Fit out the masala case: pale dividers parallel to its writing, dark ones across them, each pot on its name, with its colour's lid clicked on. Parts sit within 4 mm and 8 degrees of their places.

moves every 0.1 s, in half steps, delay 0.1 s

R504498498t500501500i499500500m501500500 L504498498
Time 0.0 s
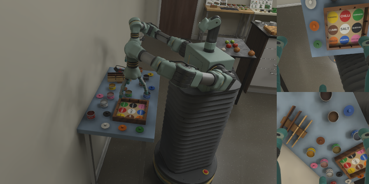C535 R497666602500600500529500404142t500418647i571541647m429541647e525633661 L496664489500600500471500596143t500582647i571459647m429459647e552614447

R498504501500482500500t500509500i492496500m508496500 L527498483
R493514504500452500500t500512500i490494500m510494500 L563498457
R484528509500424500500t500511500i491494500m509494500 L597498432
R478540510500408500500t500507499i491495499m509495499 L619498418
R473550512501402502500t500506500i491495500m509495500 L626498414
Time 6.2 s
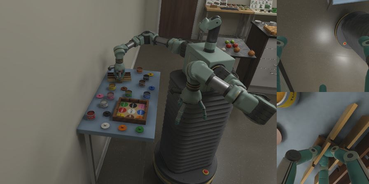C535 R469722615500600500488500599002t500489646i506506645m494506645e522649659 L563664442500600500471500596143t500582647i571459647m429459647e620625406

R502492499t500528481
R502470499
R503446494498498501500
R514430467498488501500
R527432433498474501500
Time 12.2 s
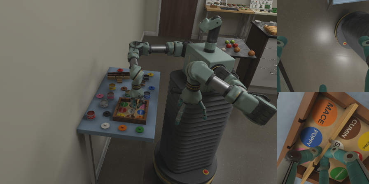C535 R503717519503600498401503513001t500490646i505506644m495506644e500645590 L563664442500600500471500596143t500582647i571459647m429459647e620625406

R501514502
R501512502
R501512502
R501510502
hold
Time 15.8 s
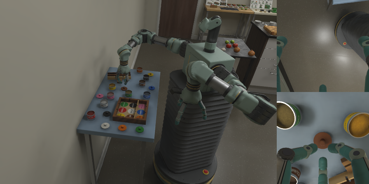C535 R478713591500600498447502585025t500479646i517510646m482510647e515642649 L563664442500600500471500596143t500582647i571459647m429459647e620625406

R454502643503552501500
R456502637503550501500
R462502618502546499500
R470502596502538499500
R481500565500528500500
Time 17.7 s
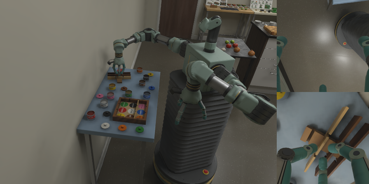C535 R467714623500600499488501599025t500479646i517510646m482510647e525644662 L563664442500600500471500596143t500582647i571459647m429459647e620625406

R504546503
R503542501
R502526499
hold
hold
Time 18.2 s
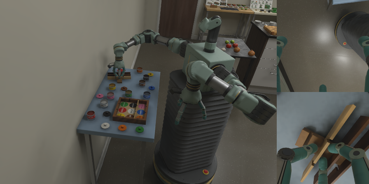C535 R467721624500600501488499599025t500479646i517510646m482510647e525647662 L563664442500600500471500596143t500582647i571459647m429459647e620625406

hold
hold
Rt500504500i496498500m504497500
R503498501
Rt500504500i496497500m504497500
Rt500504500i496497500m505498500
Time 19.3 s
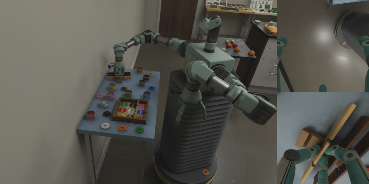C535 R467721624500600501488499599007t500486647i509506647m491506647e525647662 L563664442500600500471500596143t500582647i571459647m429459647e620625406

Rt500506497i492495496m507495495
Rt500519490i479487486m519488485
Rt500528483i469482474m528483474
Rt500529481i468481470m531481469
Rt500527482i469481471
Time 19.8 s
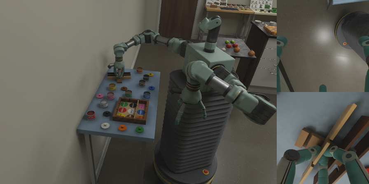C535 R467722624500600501488499599001t500488646i505504645m495504646e525647662 L563664442500600500471500596143t500582647i571459647m429459647e620625406

hold
R502482499
R502456499
R506436478500494500500
R514430445498482501500
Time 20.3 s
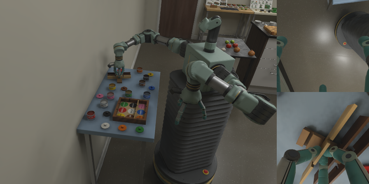C535 R467718623500600501488499599000t500488646i505504645m495504646e525647662 L563664442500600500471500596143t500582647i571459647m429459647e620625406

R522440406498468501500
R528460378500456500500
R531476363501450502500
R533488355501448502500
R532494353498448501500
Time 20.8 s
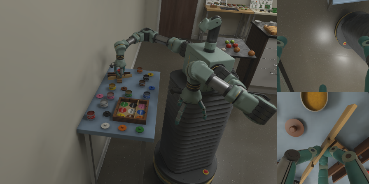C535 R471710604499600500465499594000t500488646i505504645m495504646e520642657 L563664442500600500471500596143t500582647i571459647m429459647e620625406

R534496352498448501500
R532496353498448501500
R534496352498448501500
R532496353498448501500
R533496355498448501500
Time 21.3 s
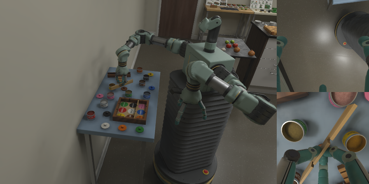C535 R477709575498600500435499576000t500488646i505504645m495504645e510641640 L563664442500600500471500596143t500582647i571459647m429459647e620625406

R533496355498448501500
R533496355498448501500
R533496355497448499500
R533496355496448500500
R532498358496448500500
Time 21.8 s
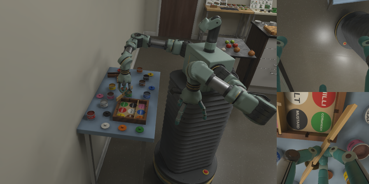C535 R483709547499600498413500549000t500488646i505504645m495504645e502640618 L563664442500600500471500596143t500582647i571459647m429459647e620625406

R532500365496446502500
R528504383498452501500
R521510409498460501500
R515512440498472501500
R508508468
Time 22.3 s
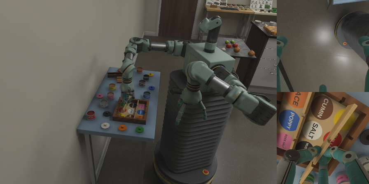C535 R488710523499600497402500519000t500488646i505504645m495504645e500640595 L563664441500600500471500596143t500582647i571459647m429459647e620625406

R505502488498492501500
hold
hold
hold
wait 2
R500498504
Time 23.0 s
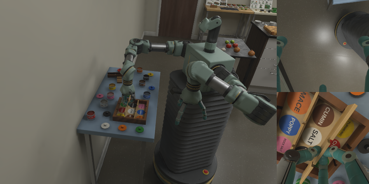C535 R488711520499600496401500514000t500488646i505504645m495504645e500640591 L563664442500600500471500596143t500582647i571459647m429459647e620625406

hold
hold
R501500506499498498500
R499502507496498497500
R499506510495496496500
R499510510
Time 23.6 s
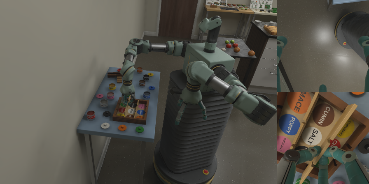C535 R488711520500600496401500513000t500488646i505504645m495504645e500641592 L563664442500600500471500596143t500582647i571459647m429459647e620625406

R499512507496498497500
R497508504
R496504502
R495500503
R496500505
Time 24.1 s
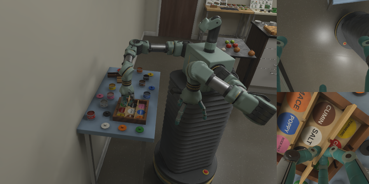C535 R487713521502600494401502512000t500488646i505504645m495504645e500643593 L563664442500600500471500596143t500582647i571459647m429459647e620625406

R499500507
R501502511502502499500
R503504510504502500500
R504504507506502499500
R504504507504500500500m530481470
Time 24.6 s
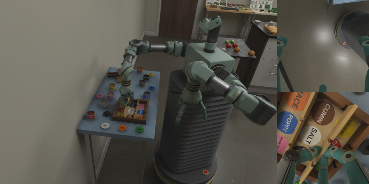C535 R487714521502600494401502512000t500488646i505504645m495504645e500643593 L563664441500600500471500596143t500582647i571459647m429459647e620625406

R505502504504498500500
R506502506502496499500
R507502505502496499500
R502502504502498499500
R501504502503500501500
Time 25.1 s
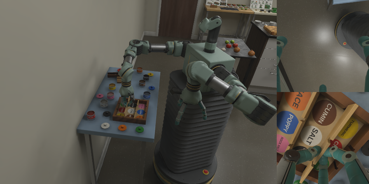C535 R487715522502600497401503511000t500489646i505504645m495504645e500643592 L563664442500600500471500596143t500582647i571459647m429459647e620625406

R501508502503502501500
R501510502
R501512502
R501514502
R501514502
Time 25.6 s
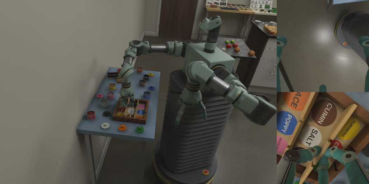C535 R487716521502600498401502512000t500489646i505504645m495504645e500644591 L563664442500600500471500596143t500582647i571459647m429459647e620625406

R502514504
R501514502
R501514502
R501514502
R502510504
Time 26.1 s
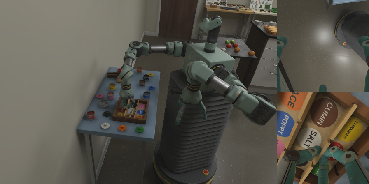C535 R487720521502600498401502512000t500488646i505504645m495504645e500646590 L563664442500600500471500596143t500582647i571459647m429459647e620625406

hold
hold
Rt500523485i473483476m527483475
Rt500510495i488492492m513492492
Rt500499500i501500500m499500500
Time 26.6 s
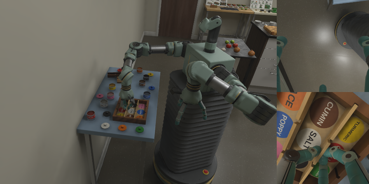C535 R487721521502600498401502512000t500488646i505504645m495504645e500646590 L563664442500600500471500596143t500582647i571459647m429459647e620625406

Rt500498500i501501500m499501500
Rt500498500i502501500m498501500
Rt500497499i503501499m497501499
Rt500492500i508504500m491505500
Rt500492500i509504501m491505500
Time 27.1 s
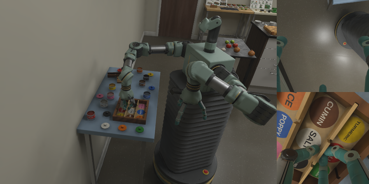C535 R487721522502600498401502512009t500484646i508506645m492506646e500647590 L563664442500600500471500596143t500582647i571459647m429459647e620625406

Rt500497501m492504501
Ri504502501
R501496502
R501476502t500501500m499500500
R499452507i501500500
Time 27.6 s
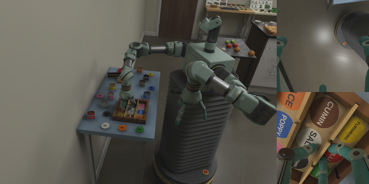C535 R487721521502600498401502512025t500479647i517510646m483511646e500647590 L563664442500600500471500596143t500582647i571459647m429459647e620625406

R496438534500510500500
R489440572500524500500e498472567
R481456608500536500500
R476474629500544500500
R475488639502546499500
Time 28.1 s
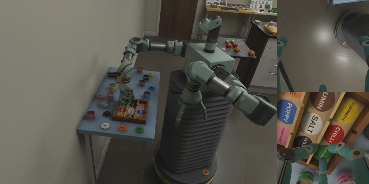C535 R485712532501600498403502523025t500479647i518510646m482510646e500641599 L563664441500600500471500596143t500582647i571459647m429459647e620625406

R474498641502548499500
R475502643502548499500
R475502643502548499500
R477502642502546499500
R477502642502546499500
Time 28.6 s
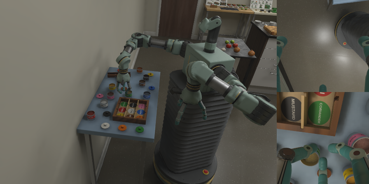C535 R480712559501600498415502553025t500479647i518510646m482510646e503641623 L563664442500600500471500596143t500582647i571459647m429459647e620625406

R475502643503546501500
R475502643501548502500
R475502643501548502500
R475502643502548499500
R475502643502548499500
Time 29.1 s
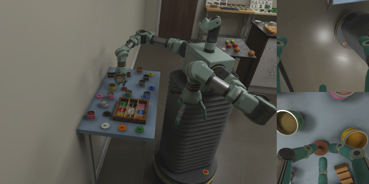C535 R475712586500600498436502577025t500479647i518510646m482510646e512642644 L563664442500600500471500596143t500582647i571459647m429459647e620625406

R474502641502546499500
R474502641503546501500
R476502640503546501500
R478502637503548501500
R479502630502548499500
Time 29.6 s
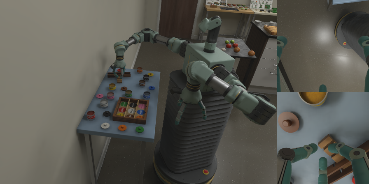C535 R469713613500600499463501593025t500479647i518510646m482510646e522643658 L563664442500600500471500596143t500582647i571459647m429459647e620625406

R482502610502542499500
R485500585500534500500
R491500555501522502500
hold
hold
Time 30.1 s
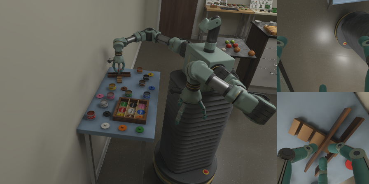C535 R466714632500600499486501599025t500479647i518510646m482510646e528644665 L563664442500600500471500596143t500582647i571459647m429459647e620625406

hold
R503496501
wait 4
R503496496
hold
hold
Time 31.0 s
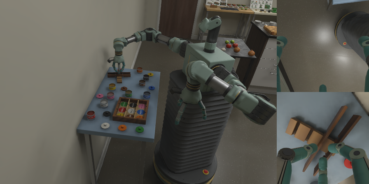C535 R466714633500600500487500599025t500479647i518510646m482510646e528644665 L563664442500600500471500596143t500582647i571459647m429459647e620625406

hold
hold
R503516501500502500500
R504534498
R504544498
R503540496500502500500
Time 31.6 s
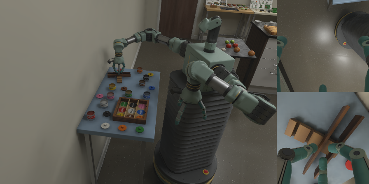C535 R466717632500600500488500599025t500479647i518510646m482510646e528645665 L563664442500600500471500596143t500582647i571459647m429459647e620625406

R504526498
hold
hold
hold
hold
Rt500505500i496498500m504498500
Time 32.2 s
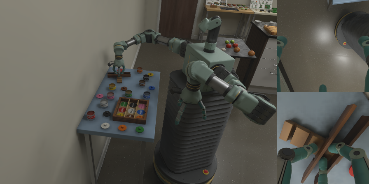C535 R466721632500600500489500599025t500479647i518510646m482510646e527647664 L563664442500600500471500596143t500582647i571459647m429459647e620625406

hold
Rt500505500i496498500m504498500
Rt500505500i496498500m504497500
Rt500505500i496498500m504497500
Rt500505500i496497500m504497500
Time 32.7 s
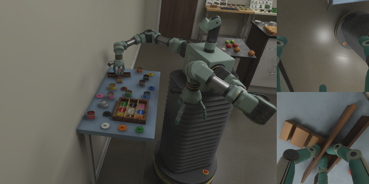C535 R466721632500600500489500599013t500486647i513508646m487508647e527647664 L563664442500600500471500596143t500582647i571459647m429459647e620625406

Rt500500499i496497500m504497500
Ri501500500m505497500
Rt500500499m505496499
Rt500507497i492495496m507495495
Rt500519491i478487486m519488485
